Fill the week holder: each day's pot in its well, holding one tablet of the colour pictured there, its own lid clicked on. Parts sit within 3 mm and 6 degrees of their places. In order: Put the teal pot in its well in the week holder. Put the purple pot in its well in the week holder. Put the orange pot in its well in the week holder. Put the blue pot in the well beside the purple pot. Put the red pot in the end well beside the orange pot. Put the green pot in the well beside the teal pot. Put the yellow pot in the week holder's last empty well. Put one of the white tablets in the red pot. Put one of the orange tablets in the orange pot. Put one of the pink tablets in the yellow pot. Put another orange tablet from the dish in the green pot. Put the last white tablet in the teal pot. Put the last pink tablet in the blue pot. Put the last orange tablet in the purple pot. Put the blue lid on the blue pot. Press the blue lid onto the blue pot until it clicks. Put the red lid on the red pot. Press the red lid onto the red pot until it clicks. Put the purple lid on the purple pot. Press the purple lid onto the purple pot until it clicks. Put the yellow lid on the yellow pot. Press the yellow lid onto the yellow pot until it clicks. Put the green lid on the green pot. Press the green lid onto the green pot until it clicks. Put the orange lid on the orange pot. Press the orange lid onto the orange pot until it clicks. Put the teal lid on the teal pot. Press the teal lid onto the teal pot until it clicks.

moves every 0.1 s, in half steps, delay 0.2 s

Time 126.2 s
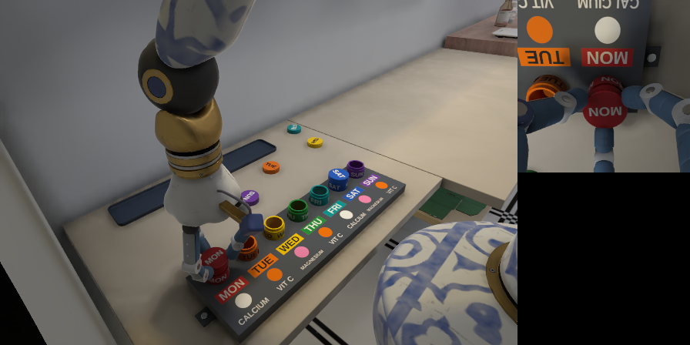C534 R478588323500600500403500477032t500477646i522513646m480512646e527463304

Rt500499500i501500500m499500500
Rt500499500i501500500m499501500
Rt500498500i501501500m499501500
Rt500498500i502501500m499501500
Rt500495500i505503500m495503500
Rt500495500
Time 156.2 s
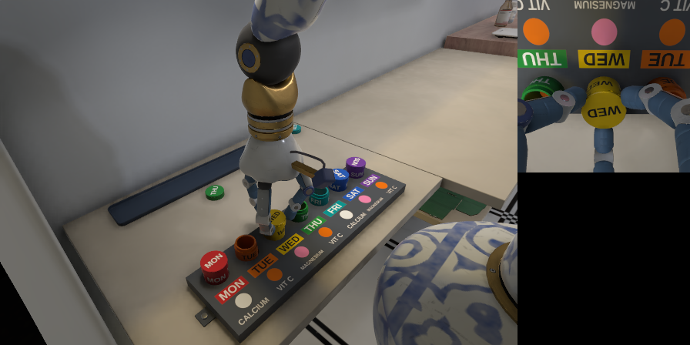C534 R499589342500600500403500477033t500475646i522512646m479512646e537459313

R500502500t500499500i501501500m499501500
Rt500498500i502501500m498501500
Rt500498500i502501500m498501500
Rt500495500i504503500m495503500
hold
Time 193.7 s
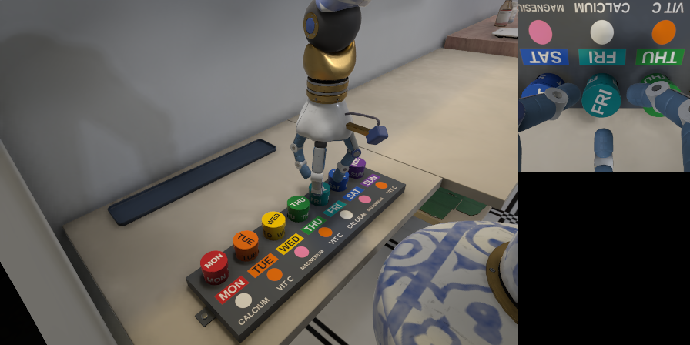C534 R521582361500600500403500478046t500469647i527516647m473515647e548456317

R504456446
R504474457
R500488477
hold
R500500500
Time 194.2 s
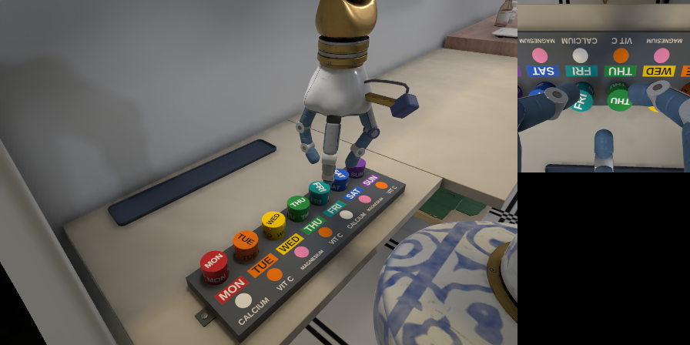C534 R522567347500600501403500478047t500469647i528516647m472516647e564450302

hold
hold
hold
hold
hold
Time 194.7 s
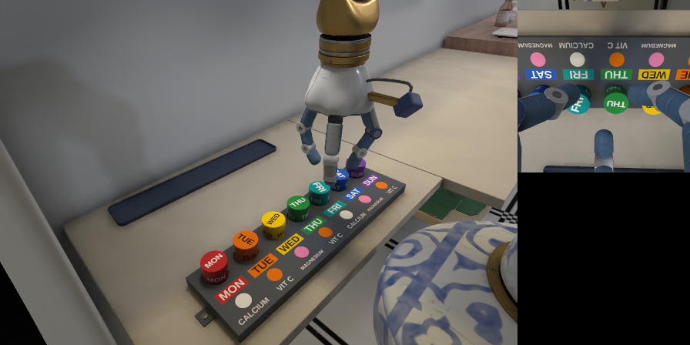C534 R522567346500600500403500478047t500469647i528516647m472516647e564450302

hold
hold
hold
hold
hold
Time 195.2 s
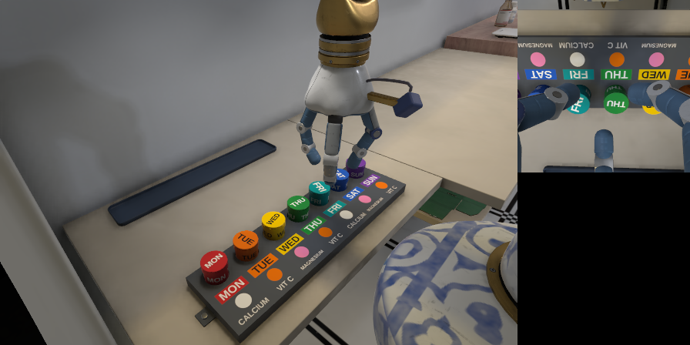C534 R522567346500600500403500478047t500469647i528516647m472516647e564450302

done
